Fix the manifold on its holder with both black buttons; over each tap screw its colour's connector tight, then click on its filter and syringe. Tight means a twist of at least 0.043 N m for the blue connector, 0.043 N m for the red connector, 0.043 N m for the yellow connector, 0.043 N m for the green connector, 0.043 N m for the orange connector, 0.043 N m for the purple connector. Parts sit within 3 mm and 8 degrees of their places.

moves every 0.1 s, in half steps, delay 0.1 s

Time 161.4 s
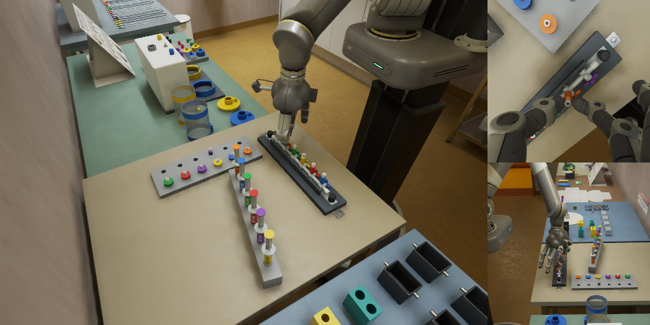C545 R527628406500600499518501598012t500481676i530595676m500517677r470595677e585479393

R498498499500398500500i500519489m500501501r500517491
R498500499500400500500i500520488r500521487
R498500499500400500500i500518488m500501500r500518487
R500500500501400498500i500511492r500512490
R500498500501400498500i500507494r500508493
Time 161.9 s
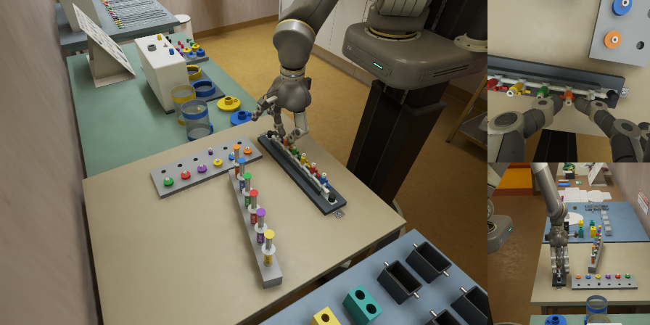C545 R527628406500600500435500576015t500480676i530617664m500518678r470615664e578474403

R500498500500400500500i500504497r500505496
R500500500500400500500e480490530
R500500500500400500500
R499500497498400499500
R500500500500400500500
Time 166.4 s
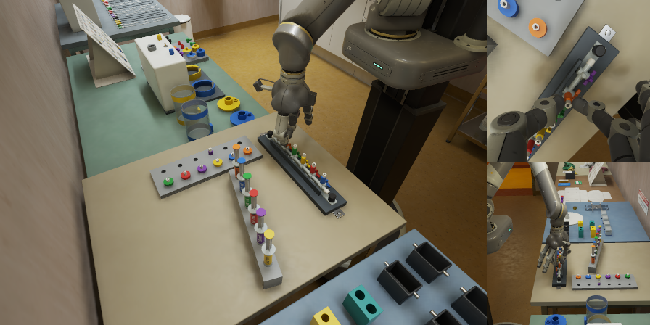C545 R527629406500600499543501590010t500482676i530600675m500515678r470599675e587484388

R498496499500400500500t500498500i500502499r500502499
R498498499500400500500i500508495m500501500r500508495
R500498500500400500500i500514491r500514491
R500498500500400500500i500518488r500514491
R500500500500398500500i500514490r500515489
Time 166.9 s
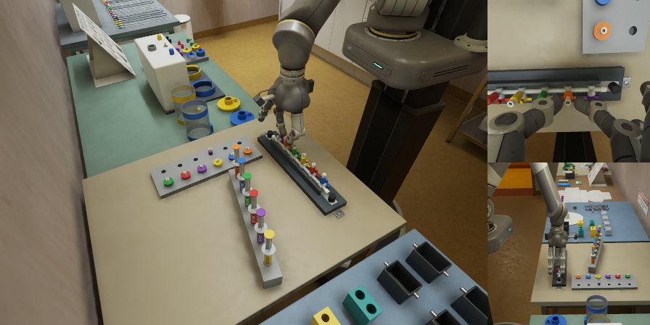C545 R527628406500600500443500582015t500479676i530609669m500518678r470609669e578474402

R498500499500398500500i500511491r500512491
R498500499501400498500r500508493
R501500498501402498500r500505496
R501500498500402500500i500505496e482492527
R500500500500400500500
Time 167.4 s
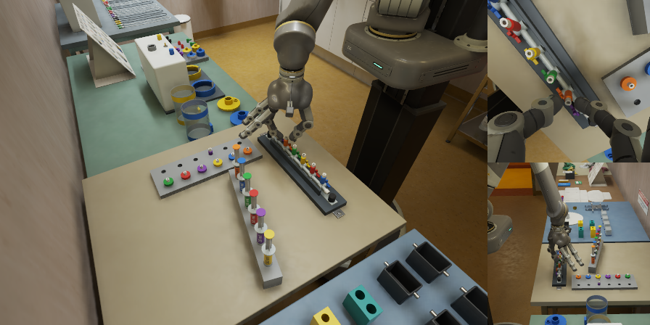C545 R527628406500600500400500508015t500479676i530620661m500518678r470623658e572471410

R500500500500400500500
R500500500500400500500
R500508500500400500500
R502516501501408498500
R500512500501444498500
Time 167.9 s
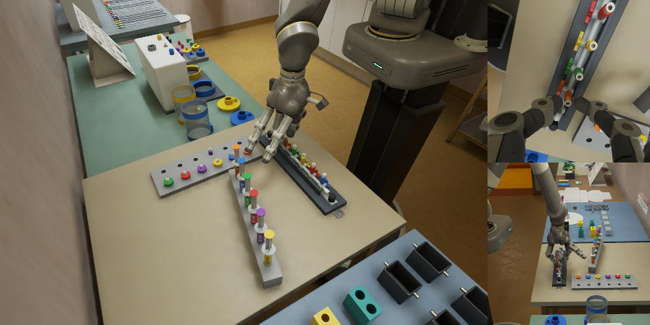C545 R527629405500600501446500416015t500479676i530625657m500518678r470625657e564470419

R501504498498482499500
hold
hold
R499500502500504500500t500505500m500496500
Rt500506500m500495500
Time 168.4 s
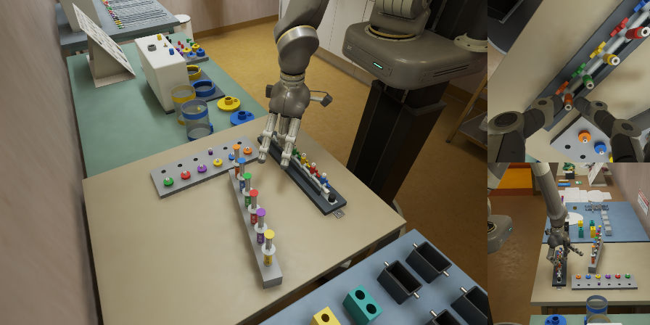C545 R527630405500600500460500408015t500479676i530625657m500518678r470625657e563470420

R500500500500504500500t500506500m500495500
R500500500500508500500t500502499m500498499
R498500499500524500500t500508496i500498502m500488495r500498502
R500500500500546500500t500515493i500494505m500478489r500495505
R500500500500572500500t500519491i500493506m500472485r500491507e518504473
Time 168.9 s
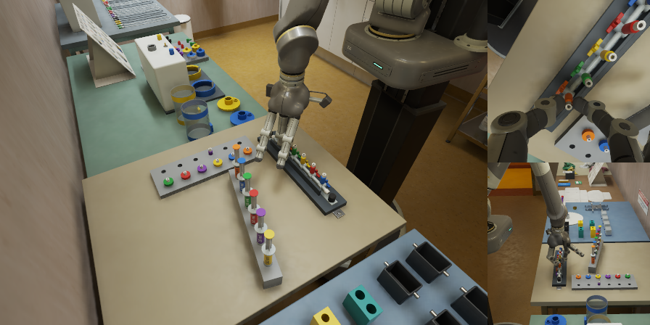C545 R527630405500600500451500413009t500483676i530624657m500515678r470624657e564471419

R500500500500592500500i500492506r500492507
R500500500500600500500i500492506r500492506
R499500502500602500500i500492506m500473487r500492506
R501500503500602500500i500492505r500492505
R499500502500600500500i500492505r500492505
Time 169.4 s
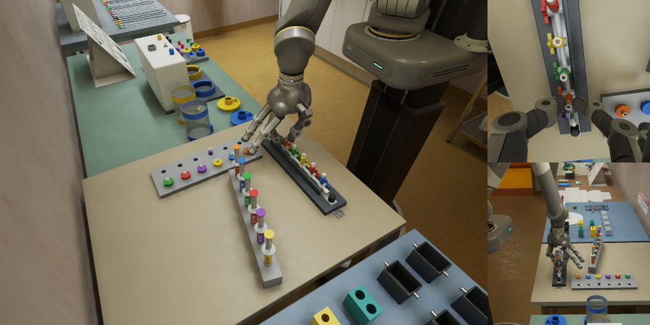C545 R527631406501600500402501481006t500484675i530613666m500514677r470612667e568472411

R500500500500600500500i500492505r500493504
R502500501502602501500i500492505r500493504e532514459
R502500501502602501500
R502500501500600500500r500495502
R501500503500600500500
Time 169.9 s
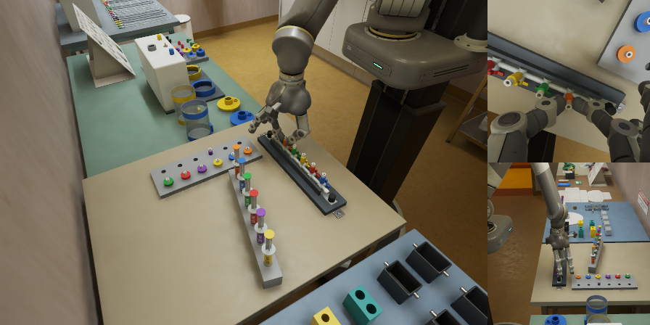C545 R527631406500600500438500578006t500484675i530601674m500514677r470601674e577477399

R501500503500602500500i500499500r500497501e534524455
R502500501500602500500r500496502
R502500501500602500500
R502500501500602500500i500497501
R503500499502594501500
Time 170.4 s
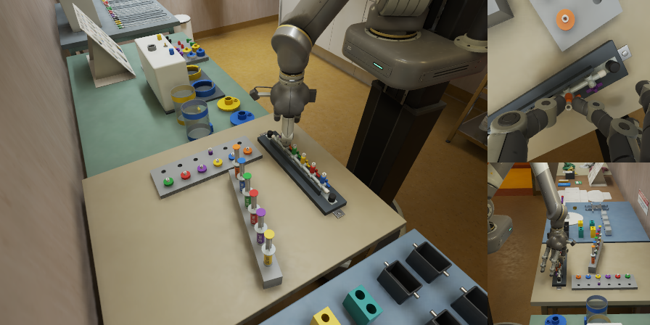C545 R527631406500600499522501597006t500484675i530599675m500514677r470596676e584482390

R503500499502556501500i500496501
R503502499500518500500
hold
hold
R503502499501500498500t500513495m500480491
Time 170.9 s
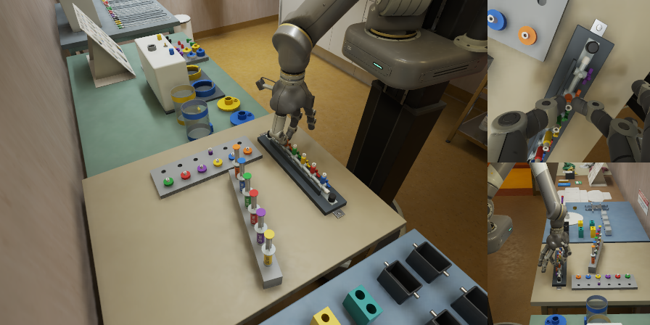C545 R527631406499600499563501578005t500485675i530594676m500513677r470595677e588486385

R503500499501502498500t500504498m500493497
Rt500499500m500501500
R503498499t500498500m500502500
R503484499t500497500m500503500
R497466501500498500500t500496500m500504500
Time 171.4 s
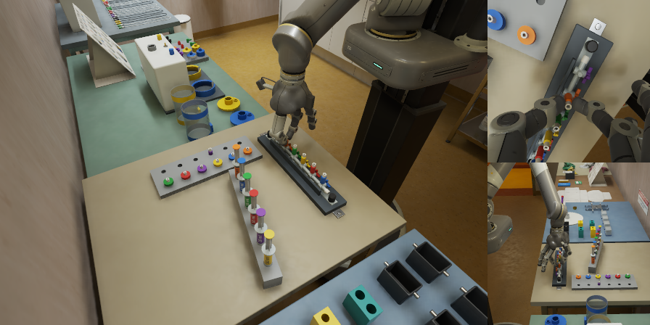C545 R527630406500600500564500577009t500483675i530594676m500515678r470595677e590486385

R480456501500484500500t500494500i500513493m500506500r500515492
R461458501500464500500i500517491m500505500r500519489
R441470502500446500500t500496500i500521488m500504500r500519489
R428482503500434500500i500514491r500516489
R422490502500428500500i500511492r500511491
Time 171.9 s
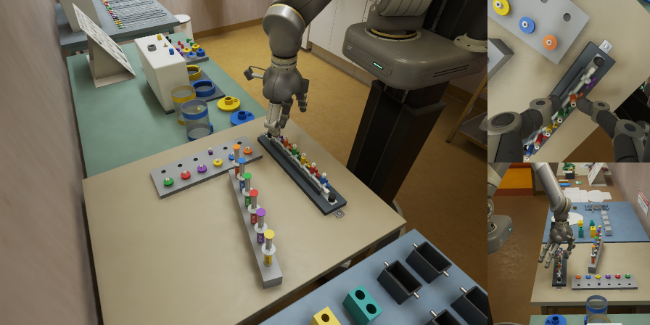C545 R520620406500600500542500591021t500477675i530611667m500521678r470612667e587480391

R419494499500426500500i500509493r500507494
R420498502500426500500r500505496
R420500502500426500500
R420500502500424500500i500501499e436516520
R420502502499426502500e438518522
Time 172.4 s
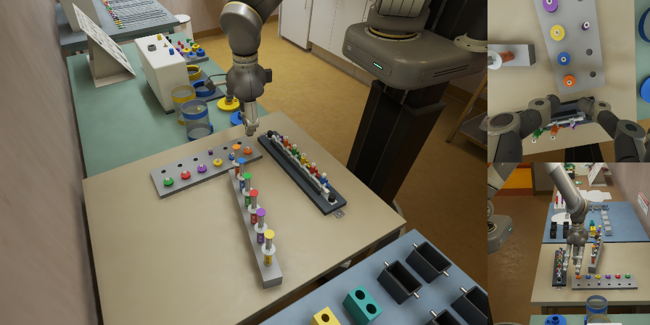C545 R495619407501600500464500593023t500476675i530624657m500522678r470624658e564483399

R425510501497428501500
R430516502499432502500
R436526503499442502500
R447538501500450500500
R462544499500464500500
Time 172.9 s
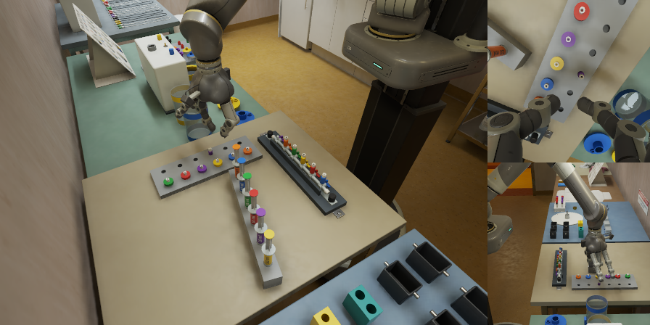C545 R477623407501600500418501557023t500476675i530625657m500522678r470625657e550488404

R477546499499480502500
R490536501499490502500
R497526501499496502500
R500514500
hold
